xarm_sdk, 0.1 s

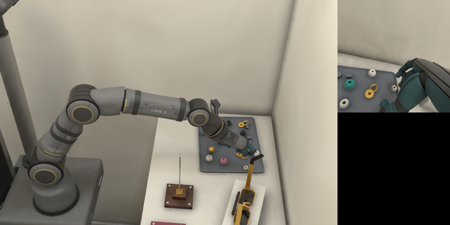R 637 83 877, 17 35 -92, 89 -45 -1, 34, tips 13 7 94, 13 70 92, 5 37 63. Base. Camera 489 -868 1824, -6 76 -65, 100 7 0
arm.set_servo_cartesian([636.6, 82.7, 877.5, -179.7, -22.9, 62.9])
arm.set_gripper_position(360)
arm.move_thumb(13.1, 6.6, 94.1)
arm.move_index(13.0, 69.7, 91.9)
arm.move_middle(4.7, 36.9, 62.7)
base.move(0.0, 0.0, 0.0)

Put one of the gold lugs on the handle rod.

arm.set_servo_cartesian([639.7, 84.1, 868.2, -179.8, -22.9, 62.7])
arm.set_gripper_position(280)
arm.move_thumb(13.1, 13.6, 94.1)
arm.move_index(14.0, 62.7, 89.9)
arm.move_middle(5.7, 36.9, 60.7)
base.move(0.1, 0.1, 0.0)
